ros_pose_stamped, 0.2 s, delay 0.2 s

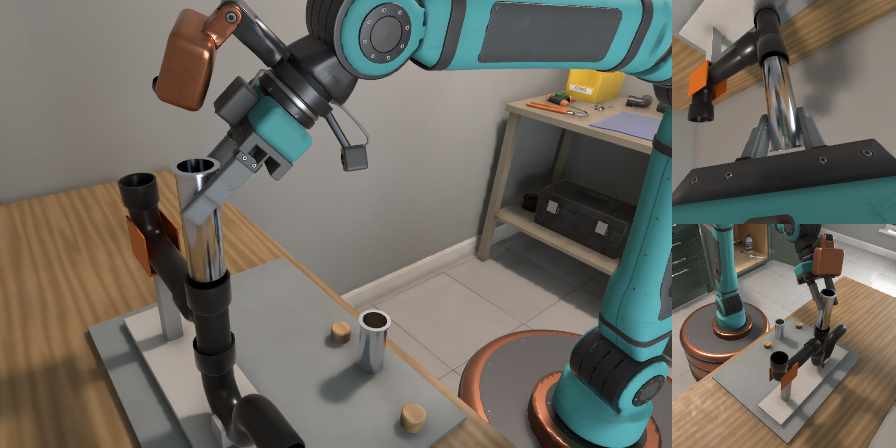R 708 -447 317, 54 -45 -71, 64 77 0, 37. Camera 985 -118 529, -74 -46 -50, -55 84 4
pose: {position: {x: 0.7080, y: -0.4470, z: 0.3168}, orientation: {x: 0.313, y: 0.870, z: -0.129, w: 0.359}}
gripper: {position: 0.0369}

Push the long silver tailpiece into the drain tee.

pose: {position: {x: 0.7081, y: -0.4468, z: 0.2934}, orientation: {x: 0.313, y: 0.870, z: -0.129, w: 0.359}}
gripper: {position: 0.0000}
